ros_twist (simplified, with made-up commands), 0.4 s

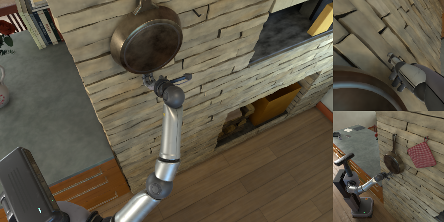R 617 -132 1503, 69 68 26, 8 28 -96, 0, tips 54 80 67, 19 67 88, 4 66 92, -11 65 89. Camera 36 -394 2170, 52 18 -84, 31 -95 0

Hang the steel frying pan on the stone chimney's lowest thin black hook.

twist: {linear: {x: -0.089, y: 0.074, z: 0.019}, angular: {x: 0.54, y: 0.46, z: 0.12}}
gripper: {position: 0.000}
thumb: {thumb_x: 0.000, thumb_y: 0.000, thumb_z: 0.000}
index: {index_x: 0.000, index_y: 0.000, index_z: 0.000}
middle: {middle_x: 0.000, middle_y: 0.000, middle_z: 0.000}
ring: {ring_x: 0.000, ring_y: 0.000, ring_z: 0.000}
